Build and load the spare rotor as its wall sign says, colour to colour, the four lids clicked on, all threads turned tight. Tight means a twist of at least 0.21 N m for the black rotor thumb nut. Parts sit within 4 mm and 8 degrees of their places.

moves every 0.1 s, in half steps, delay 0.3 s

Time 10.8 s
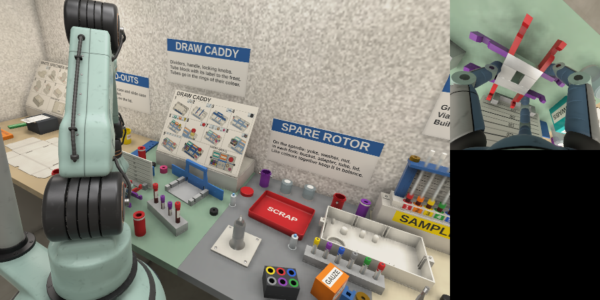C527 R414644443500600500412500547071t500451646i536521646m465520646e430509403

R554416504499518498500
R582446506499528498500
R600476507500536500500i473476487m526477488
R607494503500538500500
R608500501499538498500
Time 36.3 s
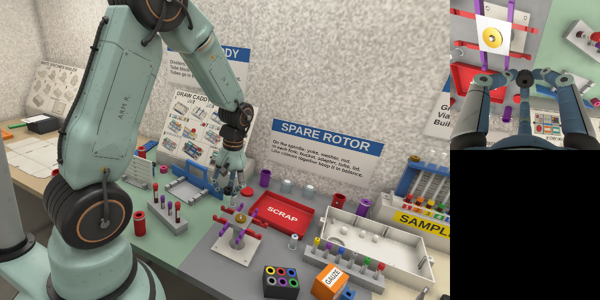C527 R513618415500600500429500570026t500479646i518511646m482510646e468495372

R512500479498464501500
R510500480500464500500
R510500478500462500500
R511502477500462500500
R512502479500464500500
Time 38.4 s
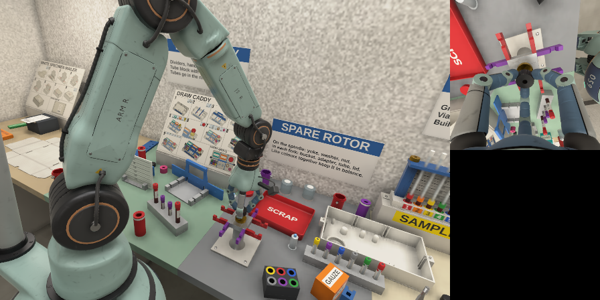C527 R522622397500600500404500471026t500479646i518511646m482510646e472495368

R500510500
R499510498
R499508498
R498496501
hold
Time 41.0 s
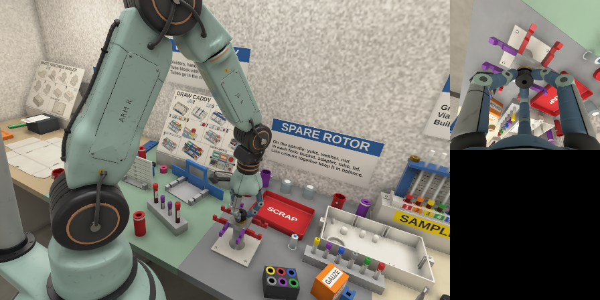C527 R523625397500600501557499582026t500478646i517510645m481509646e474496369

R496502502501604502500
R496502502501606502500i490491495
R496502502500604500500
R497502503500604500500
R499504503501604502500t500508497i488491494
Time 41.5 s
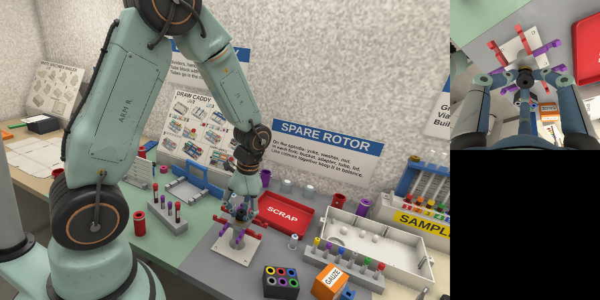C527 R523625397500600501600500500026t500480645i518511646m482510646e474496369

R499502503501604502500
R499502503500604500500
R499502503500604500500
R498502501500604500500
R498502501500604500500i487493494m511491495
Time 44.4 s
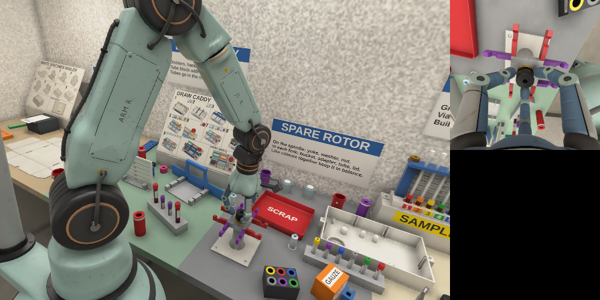C527 R522625397500600500425500434036t500473647i523513646m478513646e474496369

R500500500500394500500
R500500500500396500500
R500500500500396500500
R500500500500396500500
R500500500500396500500
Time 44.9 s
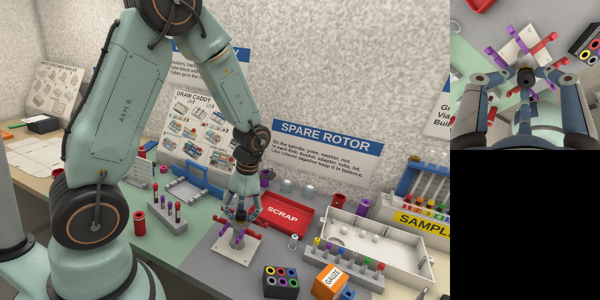C527 R522625397500600500501500400038t500473647i524513646m476513646e474496369

R500500500500396500500
R500500500500396500500
R502500499500396500500
R502500499500398500500
R500500500500396500500
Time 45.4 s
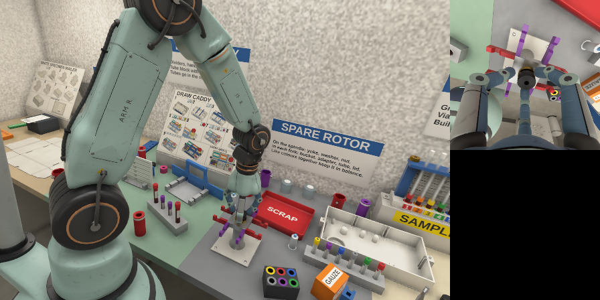C527 R522625397500600500577500436038t500473647i524513646m476513646e474496369

R500500500500396500500
R500500500500398500500
R500500500500396500500
R500500500500396500500
R500500500500394500500
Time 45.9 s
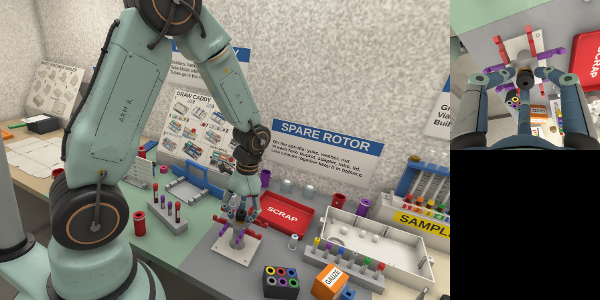C527 R522625397500600500593500537038t500473647i524513646m476513646e474496369

R500500500500396500500
R500500500500398500500
R500500500500398500500
R500500500500396500500
R500500500500394500500
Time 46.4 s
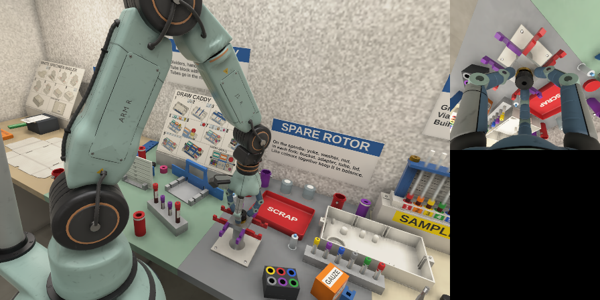C527 R522625397500600501521499598038t500473647i524513646m476513646e474496369

R500500500499396498500
R500500500499396498500
R498500501500396500500
R500500500500396500500
R500500500500396500500
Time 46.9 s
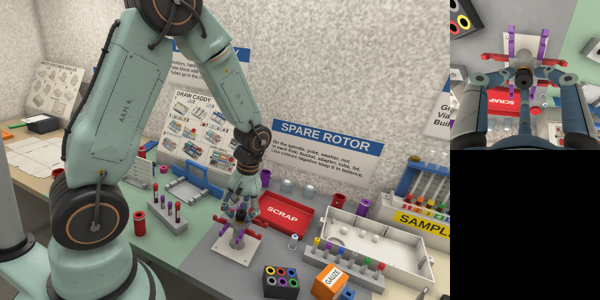C527 R522625397499600501439499579038t500473647i524513646m476513646e474496369

R500500500500400500500
R500500500500432500500
R500500500500472500500
hold
Rt500504500i497499500m502499500
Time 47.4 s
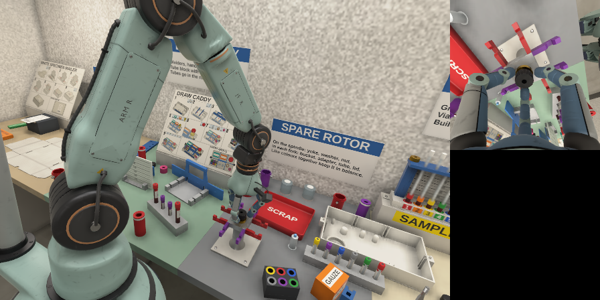C527 R522625397499600500401500485038t500473647i524513646m476513646e474496369

Rt500512500i490495500m510495500
Rt500512500
Rt500501499i494496500m507496500
Rt500504497i496497497m501499498
Rt500509495i491494494m506496495
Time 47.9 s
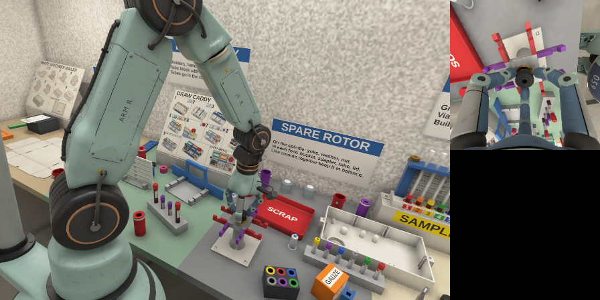C527 R522625397500600500404500473032t500476647i521512646m479512646e474496369

R500502500500502500500
R500500500500536500500t500510496i491494495m507497496
R498500501500580500500t500508496i492494496m506497497
R498500501500604500500t500508497i493495496m505497498
R498500501500612500500i492495496
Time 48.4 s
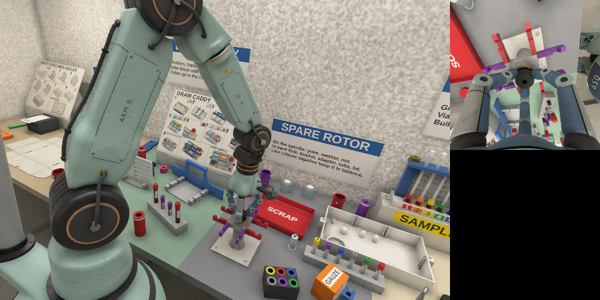C527 R522625397500600500404500474026t500478647i518511646m483510645e474496369

R498500501500610500500t500510496i490494495m506496497
R497498499500608500500t500511496i489494495m508495496
R497498499501610502500t500512495i489493494
R497500499501610502500m509495496
R497500499500610500500i490493495
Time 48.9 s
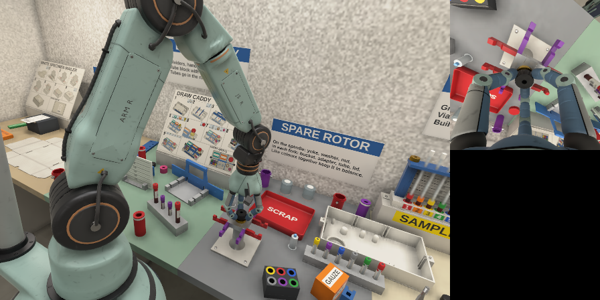C527 R522625397500600500419500559026t500477647i519510646m483510645e474496369

R497498499500610500500
R496498500501610502500
R496500500501610502500
R496500502498608501500i491492495m511495495
R496498502498610501500
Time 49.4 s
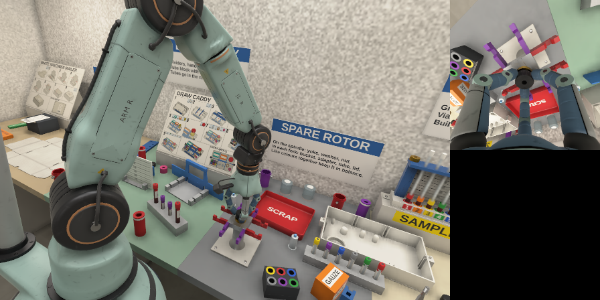C527 R523625397500600500509499600026t500478646i517511646m482510646e474496369

R496500502500610500500
R496500502502610499500
R496498502501610502500
R496498502501610502500t500509496i490490494m511492494
R497500503500612500500
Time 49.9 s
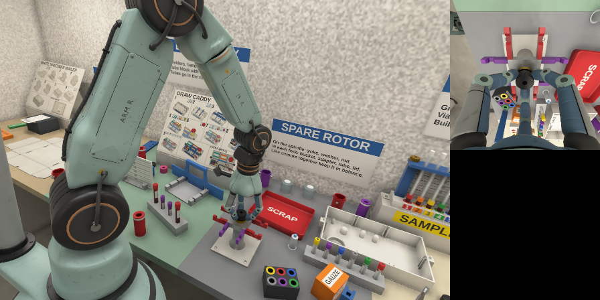C527 R523626397500600500590500544026t500479646i517511646m482511646e475496369

R497500503500612500500
R497498503500610500500
R499498503500610500500
R499500503500610500500
R499500503500610500500m509491495
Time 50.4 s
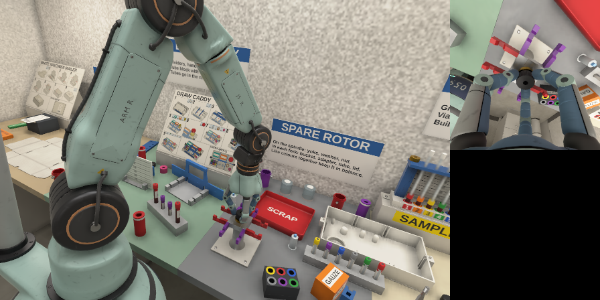C527 R522626397500600500584500446026t500480646i518512646m483512646e475496369

R499498503500612500500
R499498503500612500500
R499500503500610500500
R499500503500606500500i487492493m507492495
R499498503500574500500
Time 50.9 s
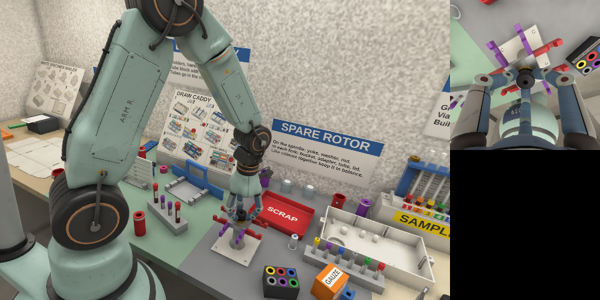C527 R522626397499600500508500400026t500479646i519511646m483511645e475496369

R498498501500530500500
hold
hold
Rt500509497i489494495m506494497
Rt500504499i495497498m502497499
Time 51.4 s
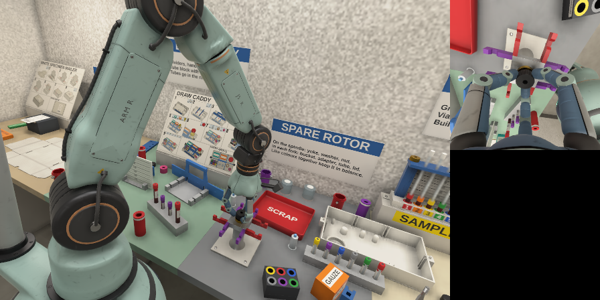C527 R522626397499600500431500428026t500479646i519510646m483511645e475496369

Rt500499500i501500500m499500500
Rt500497500i502501500m498501500
Rt500497500i503502500m497502500
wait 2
Rt500499499m498501500
R500500500500498500500t500499500m497501501
R500500500500464500500t500498500i501501500
R500500500500420500500m498501501
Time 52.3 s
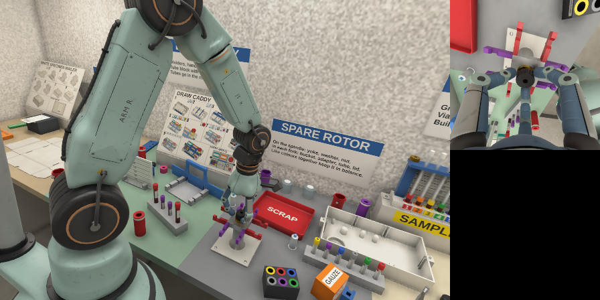C527 R522625397499600500430500428034t500474647i523512646m480512645e474496369

R500500500500396500500
R500500500500392500500m499500500
R500500500502394499500
R500500500502392499500
R502500499500392500500
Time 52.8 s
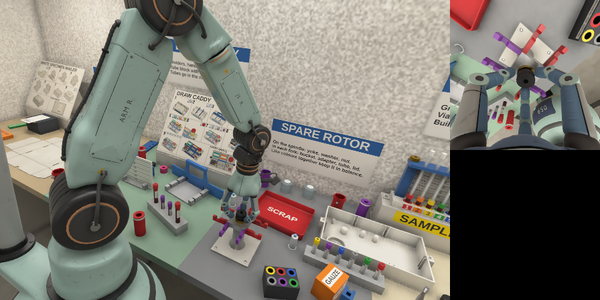C527 R522625397499600500472500404038t500472646i524513646m477513646e474496369

R500500500500392500500
R500500500500392500500
R500500500500394500500
R500500500500392500500
R500500500500392500500
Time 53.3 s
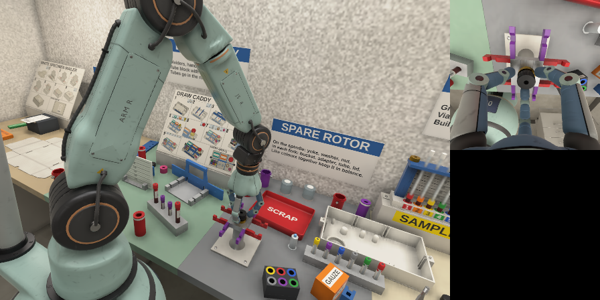C527 R522626397500600500567501426038t500472646i524513646m477513646e474496369

R500500500500392500500
R501500502500392500500
R501500502500392500500
R500500500500392500500
R500500500500392500500
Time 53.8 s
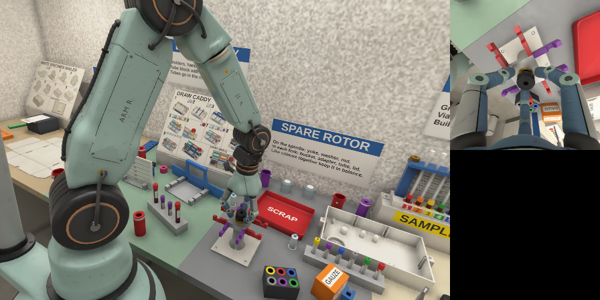C527 R522625397500600500599500517038t500472646i524513646m477513646e474496369

R500500500500392500500
R500500500500390500500
R500500500500392500500
R500500500500392500500
R500500500500394500500
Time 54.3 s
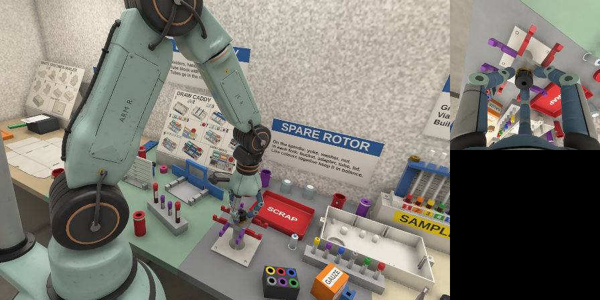C527 R522625397500600500548500588038t500472646i524513646m477513646e474496369

R500500500500392500500
R500500500500392500500
R500500500500392500500
R500500500500392500500
R500500500502392499500
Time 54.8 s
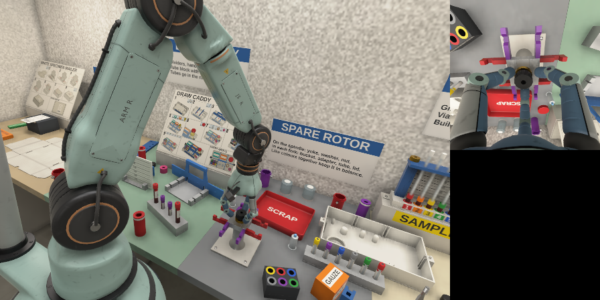C527 R522625397499600500442499582038t500472646i524513646m477513646e474496369

R500500500502394499500
R500500500500430500500
R500500500500472500500
hold
Rt500503500i498499500m502499500
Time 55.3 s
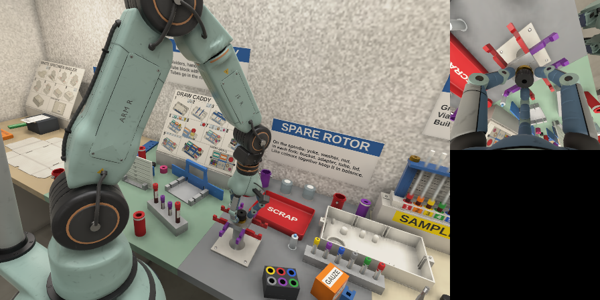C527 R522626397499600501400499495038t500472646i524513646m477513646e474496369

Rt500512500i490495500m510495500
hold
Rt500505500i491495500m509495500
Rt500503497i496498497m501499498
Rt500507495i491494494m506496495
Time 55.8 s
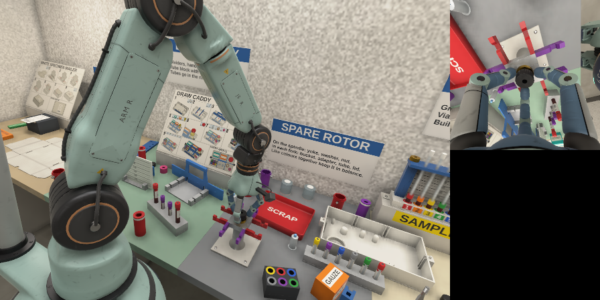C527 R522626397499600501402500482032t500476647i522512646m479512646e475496369

R500502500500504500500t500510495i489493493m508495494
R500500500500536500500t500508497i492495496m506497497
R498500501500580500500
R498500501500604500500
R499500498500610500500t500509496i491495495m507496496
